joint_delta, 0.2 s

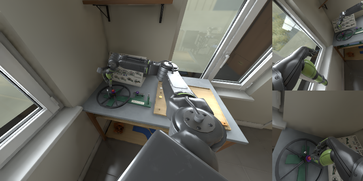R joints 82 56 -78 83 68 -62 27, 606 -340 199, -1 -2 -100, 100 5 -1, 9, tips 16 34 124, 24 55 125, 6 60 125, -10 43 56, -22 42 51. L joints 115 84 -30 130 -54 102 -142, 207 271 499, 24 -11 -97, -87 43 -26, 96, tips 15 12 123, 21 -106 124, 4 -106 125, -13 -107 122, -28 -104 102. Torso joints 401. Base. Head -48 42. Camera 78 -62 617, 50 -55 -67, -74 -67 0

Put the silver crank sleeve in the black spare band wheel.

R502476503480495503496491t500513496i499496499m500491496r500500500l501499500 L501500500500501500501500 B500500500
